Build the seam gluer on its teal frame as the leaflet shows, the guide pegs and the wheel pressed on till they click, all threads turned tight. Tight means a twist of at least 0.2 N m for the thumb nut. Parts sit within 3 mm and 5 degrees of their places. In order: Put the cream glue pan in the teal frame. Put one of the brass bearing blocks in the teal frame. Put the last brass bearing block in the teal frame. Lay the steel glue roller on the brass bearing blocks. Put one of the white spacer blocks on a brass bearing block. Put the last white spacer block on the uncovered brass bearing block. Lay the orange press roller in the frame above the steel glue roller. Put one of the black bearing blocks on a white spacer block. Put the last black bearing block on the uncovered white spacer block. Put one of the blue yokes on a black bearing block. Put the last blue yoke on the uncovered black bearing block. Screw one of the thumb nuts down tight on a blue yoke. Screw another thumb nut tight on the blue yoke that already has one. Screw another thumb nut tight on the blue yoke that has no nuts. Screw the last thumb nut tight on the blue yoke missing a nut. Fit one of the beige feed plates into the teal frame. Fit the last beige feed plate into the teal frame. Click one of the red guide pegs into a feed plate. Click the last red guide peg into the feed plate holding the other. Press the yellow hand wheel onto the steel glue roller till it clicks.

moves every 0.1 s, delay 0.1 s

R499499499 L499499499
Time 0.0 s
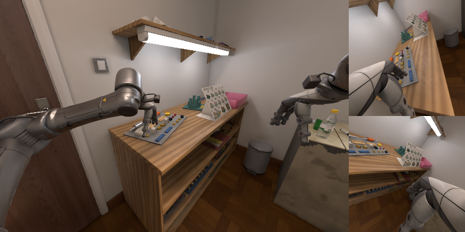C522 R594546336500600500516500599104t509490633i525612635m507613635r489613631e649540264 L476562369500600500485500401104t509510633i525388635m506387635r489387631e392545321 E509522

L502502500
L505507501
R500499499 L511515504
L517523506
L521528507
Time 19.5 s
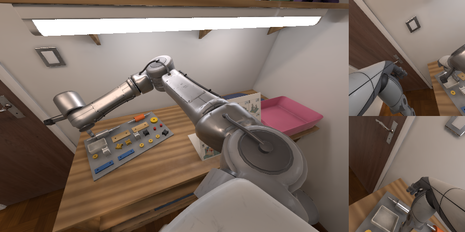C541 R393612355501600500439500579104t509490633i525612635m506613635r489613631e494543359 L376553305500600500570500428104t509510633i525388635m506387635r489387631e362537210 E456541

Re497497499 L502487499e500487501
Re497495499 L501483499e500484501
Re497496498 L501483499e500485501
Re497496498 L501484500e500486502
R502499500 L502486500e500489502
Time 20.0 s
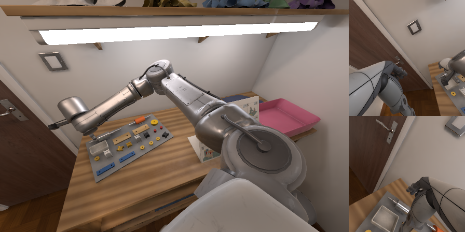C541 R392619355501600500439500579104t509490633i525612635m506613635r489613631e493547359 L376553305500600500570500428104t509510633i525388635m506387635r489387631e362536210 E456541

L502491500e500495502
Le500499501
hold
L501499499
hold
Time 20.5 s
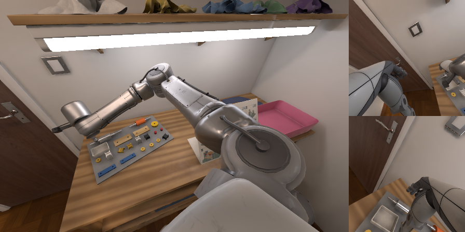C541 R393622355501600500439500579104t509490633i525612635m506613635r489613631e493549359 L376554305500600500570500428104t509510633i525388635m506387635r489387631e362537210 E456541

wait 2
Rr500495501
Rr499471498
Ri501500500r499437474
Rr501439447
Rr505467448
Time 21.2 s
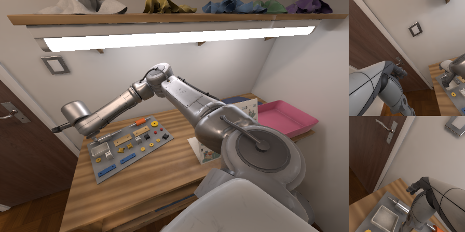C541 R393622355501600500439500579104t509490633i525612635m506613635r484561617e493549359 L376554305500600500570500428104t509510633i525388635m506387635r489387631e362537210 E456541

Rr502494470
Rr500499491
Rr500500495
R501501499t501505501i500497501m500497500
R502506499t501508501i500493501m500494500
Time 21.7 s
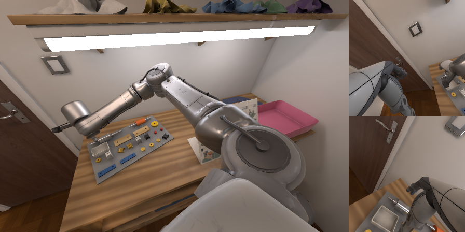C541 R393622355501600500439500579104t509491633i526612635m506612635r489544572e493549359 L376553305500600500570500428104t509510633i525388635m506387635r489387631e362537210 E456541

R503514498t502510500i500490500m500491500
R505524498t502510500i500490499m500490500
R505531497t502510500i500491499m500489500
R506534497t501504500i500496500m500495500e498522497
R506531498500500501500t501504500i500495500m500495500e498521497
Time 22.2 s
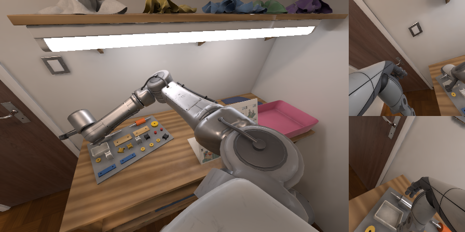C541 R394635354501600500439501579075t511506634i526597635m506598635r489544572e493558358 L376553305500600500570500428104t509510633i525388635m506387635r489387631e362537210 E456541

R505523498t500503500m500498500e500515498
R503514498t501519499i499490500m500491499r500500498
Rt500501500i500499500m500498500r500499500
Ri500502500
Rr500500501
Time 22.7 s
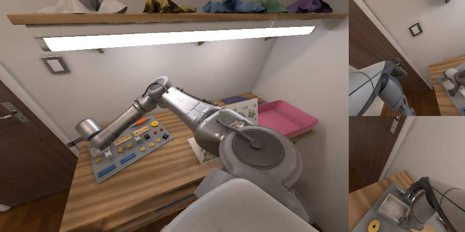C541 R395642353500600500439500579060t513515634i525591635m506592635r489543571e493562358 L376553305500600500570500428104t509510633i525388635m506387635r489387631e362537210 E456541

hold
hold
R496504496t500499500
R491510492
R491516491501500500500
R493519493
